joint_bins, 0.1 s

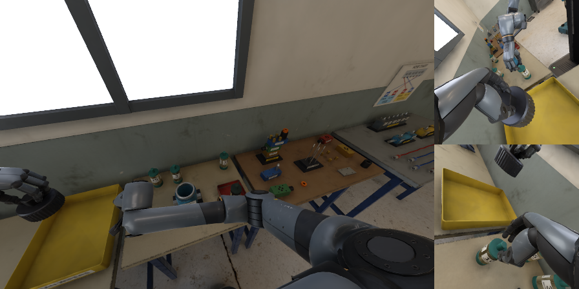R joints 45 8 -68 95 18 -68 42, 473 209 135, 5 2 -100, 71 71 5, 31, tips 17 23 124, 26 70 124, 6 70 124, -15 71 121. L joints 91 92 -121 68 -21 78 65, 520 453 277, 3 -1 -100, -10 100 -1, 30, tips 17 -24 123, 25 -68 125, 6 -72 125, -14 -63 121. Torso joints 743. Base. Camera 132 -25 687, 73 -22 -64, -29 -96 0

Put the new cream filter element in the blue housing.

127 128 127 127 127 130 128 81 128 128 128 128 128 128 128 128 128 128 128 128 128 128 128 128 128 128 128 39 128 128 128 128 128 128 128 128 128 128 128 128 128 128 128 128
